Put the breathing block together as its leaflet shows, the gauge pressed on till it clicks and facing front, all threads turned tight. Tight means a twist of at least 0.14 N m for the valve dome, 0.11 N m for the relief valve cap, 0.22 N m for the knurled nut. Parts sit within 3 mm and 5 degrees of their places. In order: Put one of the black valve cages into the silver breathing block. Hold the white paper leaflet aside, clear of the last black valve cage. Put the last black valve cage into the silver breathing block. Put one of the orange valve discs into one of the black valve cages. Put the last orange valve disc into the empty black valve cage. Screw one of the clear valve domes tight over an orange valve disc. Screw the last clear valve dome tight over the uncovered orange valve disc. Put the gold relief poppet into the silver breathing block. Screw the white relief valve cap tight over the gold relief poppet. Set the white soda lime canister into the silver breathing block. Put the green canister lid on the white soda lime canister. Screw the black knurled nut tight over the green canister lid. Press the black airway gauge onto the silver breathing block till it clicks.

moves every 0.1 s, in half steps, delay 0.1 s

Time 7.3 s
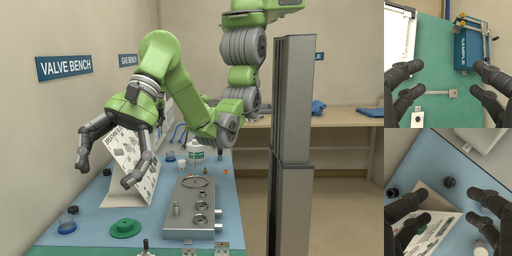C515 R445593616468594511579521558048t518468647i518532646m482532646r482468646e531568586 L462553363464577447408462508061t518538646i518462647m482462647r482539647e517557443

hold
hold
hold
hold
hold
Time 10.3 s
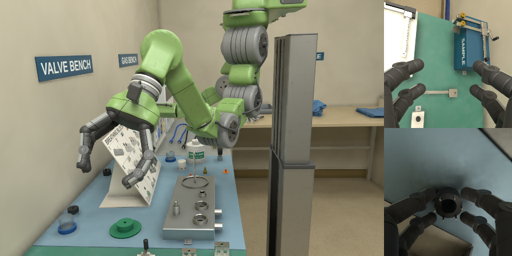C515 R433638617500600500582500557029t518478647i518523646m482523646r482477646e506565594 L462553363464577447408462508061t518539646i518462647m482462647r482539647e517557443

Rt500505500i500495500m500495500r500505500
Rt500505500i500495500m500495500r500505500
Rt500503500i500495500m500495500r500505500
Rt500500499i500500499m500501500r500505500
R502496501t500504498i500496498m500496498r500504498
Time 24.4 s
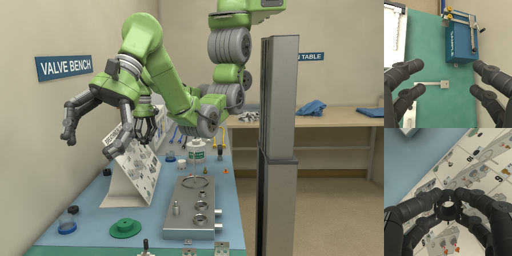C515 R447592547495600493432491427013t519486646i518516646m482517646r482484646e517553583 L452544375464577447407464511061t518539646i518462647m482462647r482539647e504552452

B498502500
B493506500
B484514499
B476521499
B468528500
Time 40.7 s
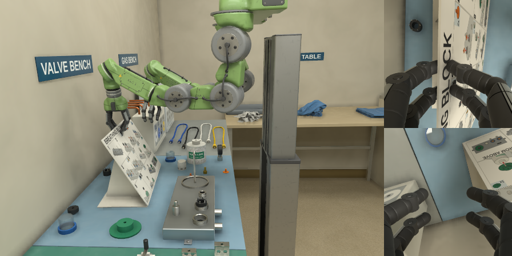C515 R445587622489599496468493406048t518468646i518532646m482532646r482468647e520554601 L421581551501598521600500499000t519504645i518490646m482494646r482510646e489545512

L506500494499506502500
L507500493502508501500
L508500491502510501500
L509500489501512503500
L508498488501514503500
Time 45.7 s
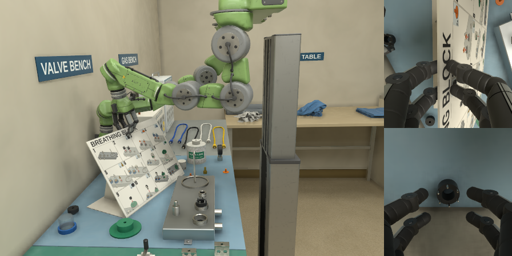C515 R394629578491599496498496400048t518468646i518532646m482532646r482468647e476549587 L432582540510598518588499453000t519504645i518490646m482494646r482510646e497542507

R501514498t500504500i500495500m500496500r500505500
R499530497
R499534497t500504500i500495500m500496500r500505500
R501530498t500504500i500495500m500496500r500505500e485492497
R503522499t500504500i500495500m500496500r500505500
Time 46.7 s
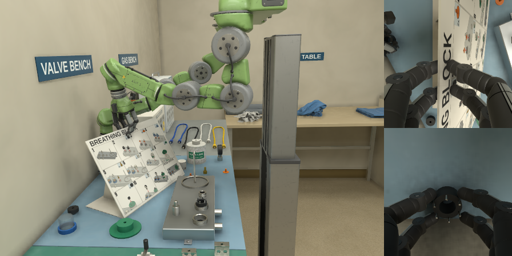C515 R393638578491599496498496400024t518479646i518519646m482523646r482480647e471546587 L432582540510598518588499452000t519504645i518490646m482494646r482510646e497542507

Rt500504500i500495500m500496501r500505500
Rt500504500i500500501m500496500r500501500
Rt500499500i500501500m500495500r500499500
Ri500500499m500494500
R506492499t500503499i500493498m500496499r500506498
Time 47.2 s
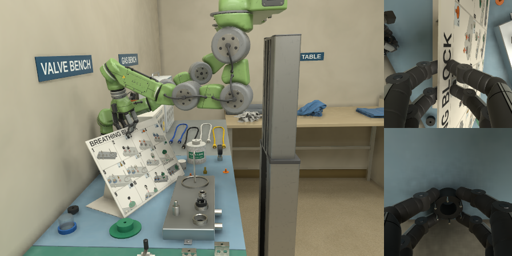C515 R394638578491599496498496400020t518482647i518518647m482517647r482482647e471546587 L432582540510598518588499452000t519504645i518490646m482494646r482510646e497542507

R504486501t500508498i500488496m500494497r500513496
R504478501t500509498m500494497
R504470501t500507498m500493497
R506472499m500492497
R506476499i500489496
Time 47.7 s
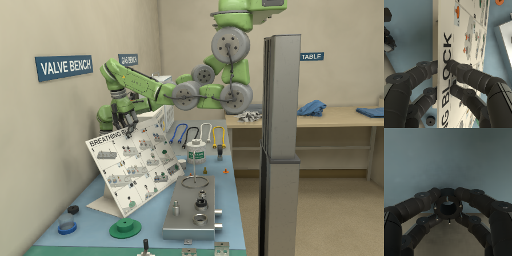C515 R394634578490599496498496400016t519484646i518516646m482516646r482485647e473548587 L432582540510598518588499452000t519504645i518490646m482494646r482510646e497542507

hold
R503494499m500492497 Li501523487m501526484r501474485
Ri500488496m500491497r500511496
hold
R505496503t500507498
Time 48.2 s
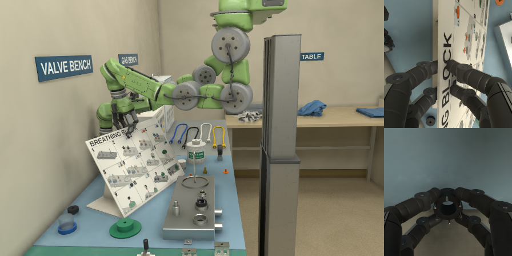C515 R394631577491599496498496400016t519484646i518516646m482516646r482485647e474548587 L432582540510598518588499452000t519504645i518490646m482494646r482510646e497542507

R507486514500502500500t500507497
R512474529500504500500i500487495m500490496r500512495
R518460545500508500500
R527450561500510500500t499508497i500486495m500489496r500513495
R537440568498512499500
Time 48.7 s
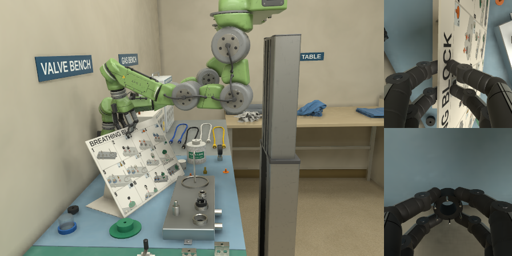C515 R396625585490599497494496400015t519484646i518515646m482516646r482485646e478551590 L432582540510598518588499452000t519504645i518490646m482494646r482510646e497542507

R547434570498514499500
R556432568498514499500i500486494
R563432568498516499500 L503500499
R569434563499516497500 L502500501
R577438558499516497500e550504519 L501500503502498501500
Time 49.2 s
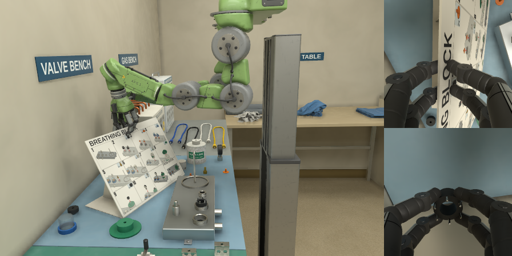C515 R410607604489599496480494402015t518484646i518515646m482516646r482485646e492554598 L432581540510598518588499452000t519505645i518490646m482494646r482510646e496542507

R586446552499516497500 L498500503502494501500t499492497i501523488m501526484r501473484
R592450546498518496500 L496500507501492503500
R597454543498518496500 L494498508501490503500
R596456540499516497500 L491498511501488503500
R580464531499514497500e533492500 L489498512501484503500i501521488m501527483r501475486e492494504
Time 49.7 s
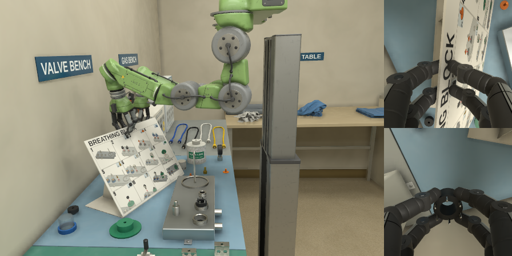C515 R434593618489599497465493407015t518484646i518515646m482516646r482485646e510554601 L430582542510598519591499458000t518506646i518491646m482493647r482508645e495542507

R558474524498510496500e513502502 L488498514501484503500e494490506
R532488514498506499500 L486498514501484503500i501521488m501528483r501477487
Re510480499 L486498514501482503500
L488498514501480503500
L490498515501480503500
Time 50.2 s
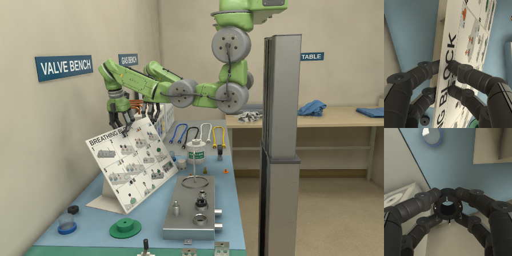C515 R444588622490599496459492409015t518484646i518515646m482516646r482485646e519555601 L426582546506598520596499472000t518506646i518491646m482492647r482507645e493540509

L491498513501480503500
Re500482500 L493498514502482501500i501521488m501529482r501478488
L494498513502482501500
L494498513501482503500
L495498511501484503500
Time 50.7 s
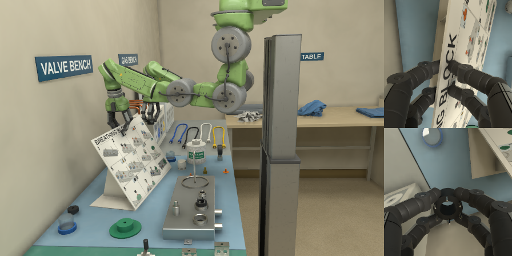C515 R444589622490599496459493409015t518484646i518515646m482516646r482485646e519553601 L423582550503598521599499488000t518506646i518491646m482492647r482507644e491540511

L495498511499486502500
L496498509499488502500r501479489
L498498506501490503500
L501498503501492503500
L502498501
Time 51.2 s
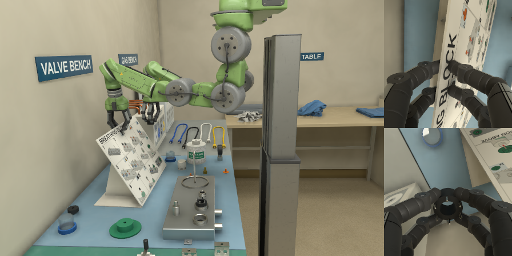C515 R444589622490599496459493409015t518484646i518515646m482516646r482485646e519553601 L422582553501598521600499499000t518506646i518491646m482492647r482507645e491540512

hold
hold
hold
L501500498
hold
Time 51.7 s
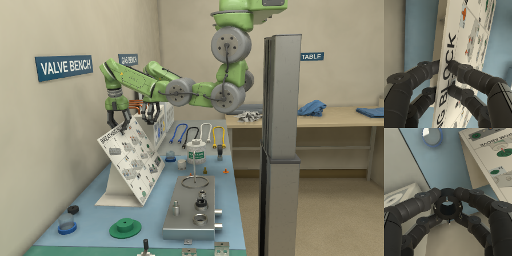C515 R444589622490599496459493409015t518484646i518515646m482516646r482485646e519553601 L421582553500598520600500500000t518506646i518491646m482492647r482507645e491539512

R502498497 Lt501490495m500530481r500480489
hold
hold
hold
Lt500495498i500511494m500516492r500489495
Lt500500501i500501500m500501500r500499500
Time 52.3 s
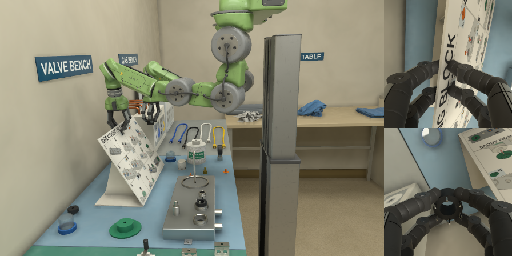C515 R444589622490599496459493409015t518484646i518515646m482516646r482485646e519553601 L421581553500598520600500500000t518506645i518491646m482492647r482507644e491539512

Lt500501500i500499500m500499500r500501500
Lt500502500i500499500m500499500r500502500
Lt500502499i500499499m500499499r500503500
Lt500503500i500498499m500498499r500503500
Lt500510501i500492500m500490499r500510501
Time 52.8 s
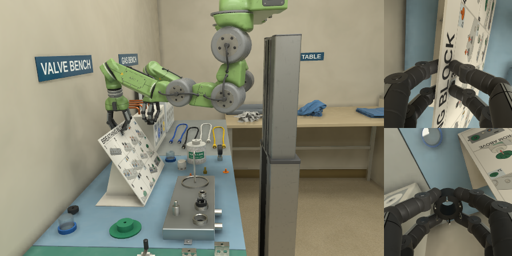C515 R444589622490599496459493409015t518484646i518515646m482516646r482485646e519553601 L421582553500598520600500500004t518508645i518488646m482489647r482509645e491540512

Lt500515501i500486500m500485499r500516502
Lt500518501i500483501m500483500r500519502
Li500489500r500513501
Lt500507500
Lr500502500
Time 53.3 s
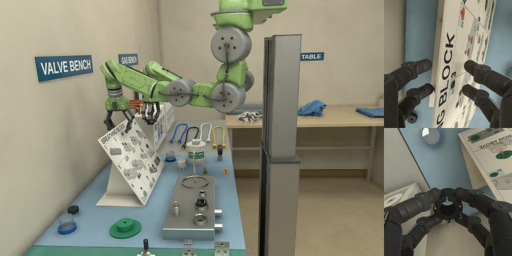C515 R444589622490599496459493409015t518484646i518515646m482516646r482485646e519553601 L421582553500598520600500500041t518528647i518471647m482471647r482529647e491540512

hold
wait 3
L503486499
L503474499
L502462497500498500500
L501452491500494500500
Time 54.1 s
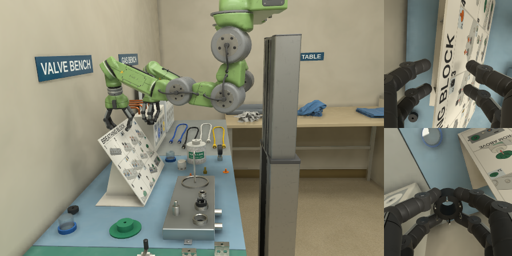C515 R444589622490599496459493409015t518484646i518515646m482516646r482485646e519553601 L421579554500598520600500500043t518530646i518470647m482470647r482530647e491538512

L495450463499468504500
Re497498501 L489456433499438509500e518506476
L485464411499422512500
L484468401503414514500
L484470401508412517500
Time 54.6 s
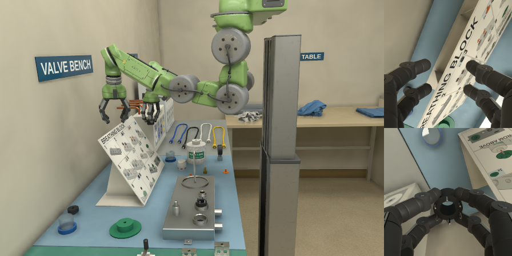C515 R444589622490599496459492409015t518484646i518515646m482516646r482485646e519553601 L418568541486598517592506540043t518530646i518470647m482470647r482530647e495536508

L483472402512414518500
L482472404517414518500
L483474407520418520500
L485478421518432519500
R503498499i501485494r501512496 L491482441516450516500
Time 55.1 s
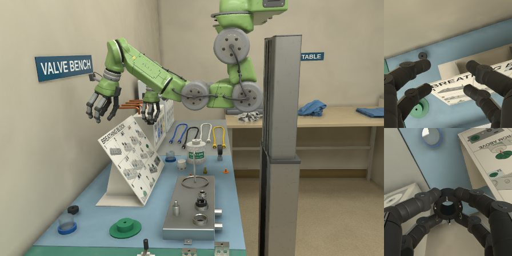C515 R444589622490599496459492409015t518484646i518515646m482516646r482485646e519553601 L413560514459591508532506595043t518530646i518470647m482470647r482530647e504542499

L497490469509474508500
hold
hold
L502498501500500500500
hold
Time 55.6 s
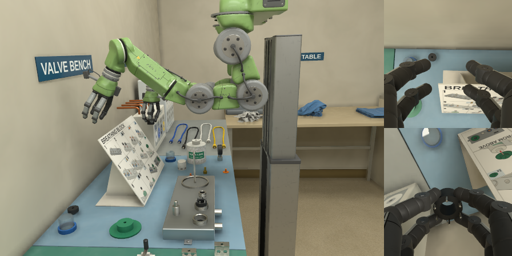C515 R444588622490599496459493409015t518484646i518515646m482516646r482485647e519553601 L411557506452587504509500600043t518530646i518470647m482470647r482530647e506544497

hold
hold
B496503502
B490508505
B483514509
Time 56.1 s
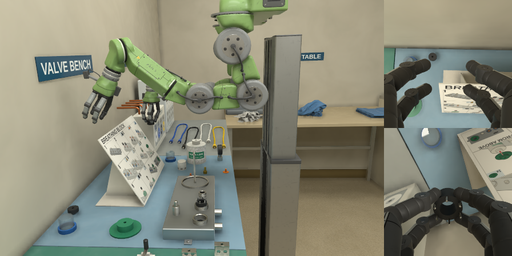C515 R444589621490599496459492409015t518484646i518515646m482516646r482485647e520553601 L411557505452588504508500600043t518530646i518470647m482470647r482530647e507544497

B475519513
Rt500509496i501485494m501490496 B468524517
B462529520
B458533522
B453536525
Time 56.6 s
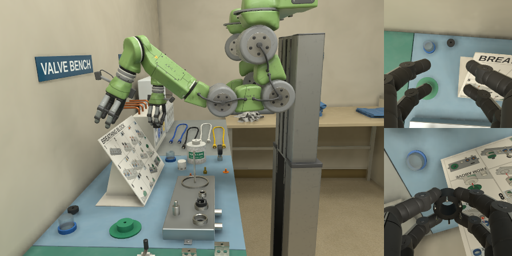C515 R456588600490599496465493407014t519484646i518515646m482516646r482485646e531553586 L430557482451587501502500600043t518530646i518470647m482470647r482530647e524544482

B450538527
B448540528
B446541528
B445541529
B446541529
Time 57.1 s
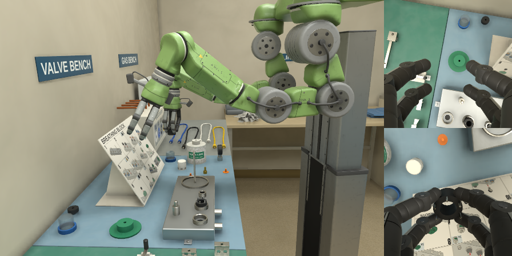C515 R477589565491599495475493403014t519484646i518515646m482516646r482485646e552553560 L464557445452588496492500600043t518530646i518470647m482470647r482530647e556544456

B448540528
B450538526
Ri501485494m501491497r501513496 B454535524
L499500504 B458532522
B463528520
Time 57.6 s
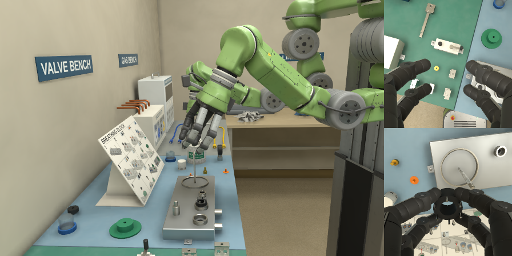C515 R502588534491599494485493401014t519484646i518515646m482516646r482485647e577553537 L501557413452587492482500598043t518530646i518470647m482470647r482530647e591544433

B470523517
B477518513
B483513509
B490508505
Ri501485494m501490497r501512495
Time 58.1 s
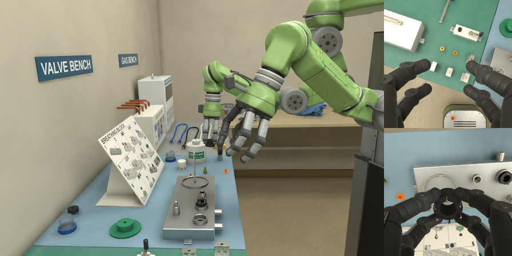C515 R515588520491599494490493401014t519485646i518515646m482516646r482485647e592553525 L521557399452587489477500597043t518530646i518470647m482470647r482530647e612544422

hold
hold
hold
hold
Rt499508497i501485494m501490496r501512495
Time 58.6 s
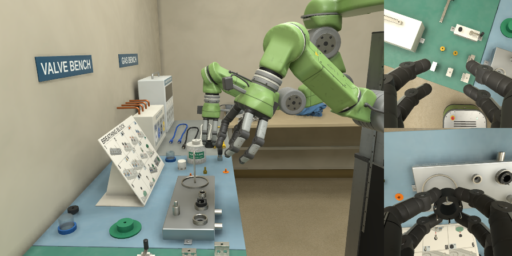C515 R514589520492599493490493401014t519485646i518515646m482516646r482485647e593553524 L519557400453588489477500597043t518530646i518470647m482470647r482530647e613544422

Ri501485494m501490496r501512495
Ri501485494m501490496r501512495
Ri501485494m501490497r501512496
Ri501485494m501490497r501512496
R500504493i501485494m501490497r501512496
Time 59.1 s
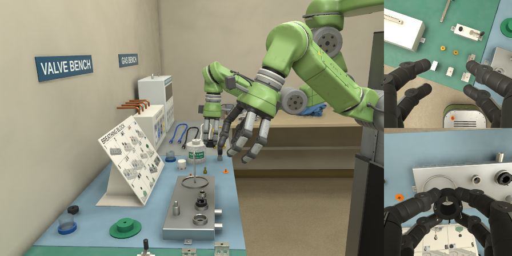C515 R515588520492599493490493401015t518484646i518515646m482516646r482485647e593553524 L520557399453587489477500597043t518530646i518470647m482470647r482530647e613544422

R498514470i501485494m501490496r501513495
R493526445i501485494m501490496r501513495
R488538420502500501500i501485494m501490496r501513495
R484544405i501485494m501490496r501513495
R482548401502500501500i501485494m501490496r501513495
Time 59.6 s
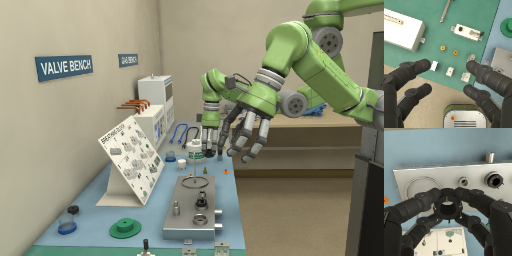C515 R513596506492600494490494401015t518484646i518515646m482516646r482485647e591556521 L521557399453587489477500597043t518530646i518470647m482470647r482530647e614544422

R480550400i501485494m501490496r501513495
R480548403501500503500i501485494m501490496r501513495
R483548402i501485494m501490496r501513495
R483548402i501485494m501490496r501513495
R482548401501500503500i501485494m501490497r501512496
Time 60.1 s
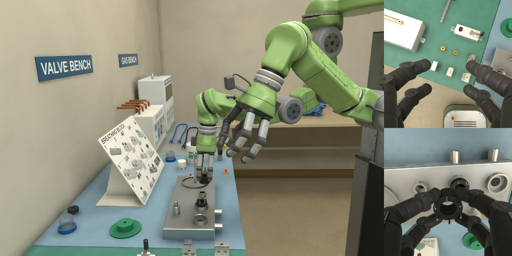C515 R507610479491600496490495401015t518484646i518515646m482516646r482485647e584559511 L520557399453587489477500597043t518530646i518470647m482470647r482530647e614544422

R482548401i501485494m501490497r501512495
R484544408i501485494m501490497r501513495
R487536426499500502500i501485494m501490496r501513495
R492522451i501485494m501490496r501512495
R498508477i501485494m501490496r501512495
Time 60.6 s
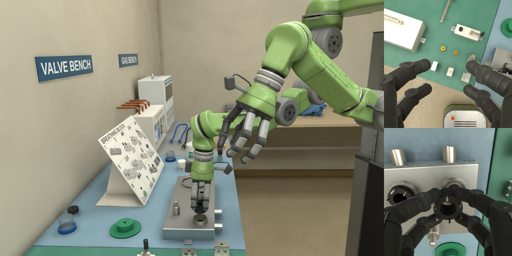C515 R502622455491600498490497401015t518484646i518515646m482516646r482485647e575557498 L520557399453587489477500597043t518530646i518470647m482470647r482530647e614544422

Ri501485494m501490496r501512495
Ri501485494m501490497r501512496
Ri501485494m501490497r501512496
R501500503i501485494m501490497r501512496
Ri501485494m501490496r501513495
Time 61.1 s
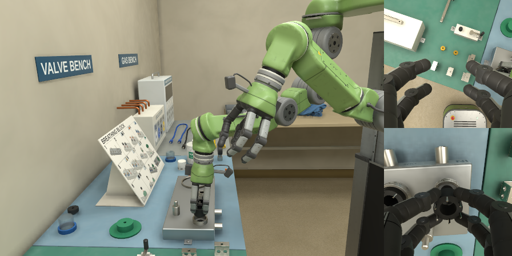C515 R502622454490599497490496401015t518484646i518515646m482516646r482485647e574557497 L521557399453587489477500597043t518530646i518470647m482470647r482530647e614544422

R502504501501500498500i501485494m501490496r501513495
R502508501501500496500i501485494m501490496r501513495
R502512501i501485494m501490496r501513495
R501514503i501485494m501490496r501513495
R502516504i501485494m501490496r501513495
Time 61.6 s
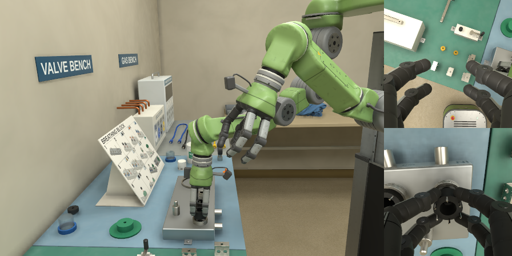C515 R502625454492600497490496401015t518484646i518515646m482516646r482485647e572556496 L520557399453587489477500597043t518530646i518470647m482470647r482530647e614544422

R502510501i501485494m501490496r501512495
R502506501i501485494m501490496r501513495
Ri501485494m501490497r501512496
Ri501485494m501490497r501512496
Ri501485494m501490497r501512496
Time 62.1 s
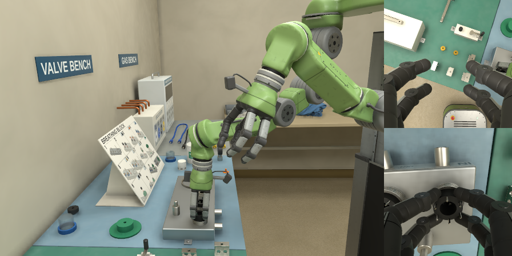C515 R502627454492600497490496401015t518484646i518515646m482516646r482485647e572557496 L520557399453587489477500597043t518530646i518470647m482470647r482530647e614544422

Ri501485494m501490496r501513495
Ri501485494m501490496r501513495
Ri501485494m501490496r501513495
Ri501485494m501490496r501513495
Ri501485494m501490496r501513495
Ri501485494m501490496r501513495
Ri501485494m501490496r501513495
Ri501485494m501490496r501513495
Rt500505498i501491496m501494498r501508497
Rt500501500i500498500m500499500r500501500
Rt500499500i500501500m500501500r500499500
R503500502t500498500i500501500m500501500r500499500
Rt500498500i500501500m500502500r500498500
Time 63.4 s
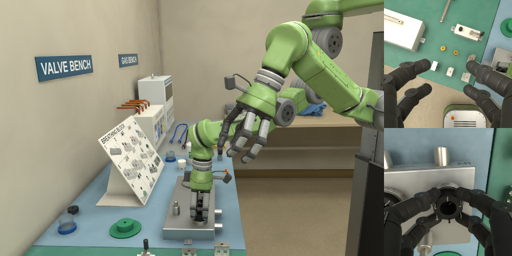C515 R502627454492600497490496401017t519483646i518517647m482517647r482484647e572557496 L520557399453587489477500597043t518530646i518470647m482470647r482530647e614544422

Rt500497500i500502500m500502500r500498500
Rt500492500i500508499m500508499r500491499
Rt500487500i500515499m500512500r500485499
Rt500491500i500513500r500489499
Ri500507500r500494500
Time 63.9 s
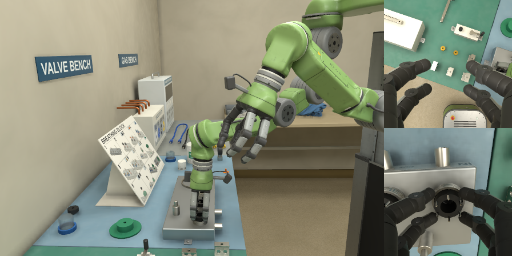C515 R502627454492600497490496401034t519474646i518524646m482524646r482475646e572557496 L520557399453587489477500597043t518530646i518470647m482470647r482530647e614544422

hold
hold
R501496503i500499500
R501484503
R497470505500506500500
R476452525499522502500
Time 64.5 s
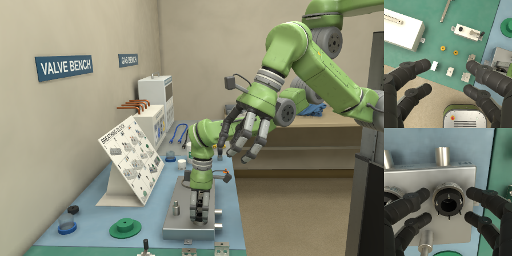C515 R502626454492600497490496401044t519470646i518531646m482530647r482469646e572557496 L520557399453587489477500597043t518530646i518470647m482470647r482530647e614544422

R452444550498544506500
R442460579495568511500e485494531
R443484604491588513500e494510542
R446498613488594514500e497512544
R445498615484596516500e497510544
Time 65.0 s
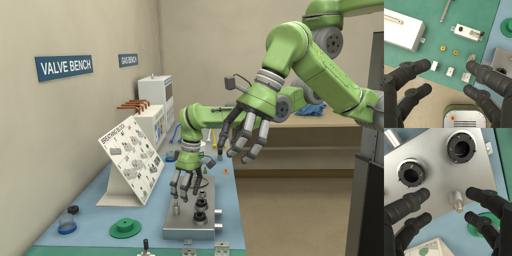C515 R489616470485599499443490418044t519470646i518530646m482530647r482469646e570555503 L520557399453587489477500597043t518530646i518470647m482470647r482530647e614544422

R446500613483596518500
R447500612481594518500
R447498612478594519500
R451500614475594519500
R464504613471592522500
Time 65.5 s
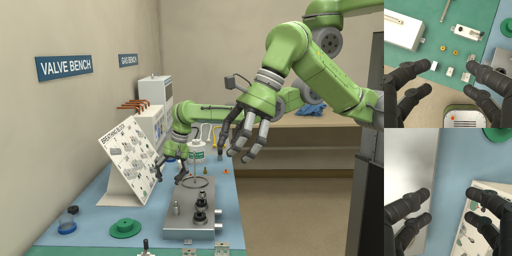C515 R473616501470595502405470497044t519470646i518530646m482530647r482469646e568557515 L520557399453587489477500597043t518530646i518470647m482470647r482530647e614544422

R481508615468590522500
R504512618466590523500
R522516618464588522500
R546522612462580521500
R566526606462574521500
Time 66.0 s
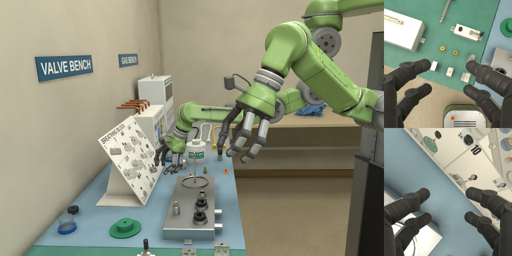C515 R469619533455589505445468577044t519470646i518530646m482530647r482469646e575561526 L520557399453587489477500597043t518530646i518470647m482470647r482530647e614544422

R578528600466568518500
R582530593467562517500
R570524575473550516500
R553518554479536510500
R527510528489520505500
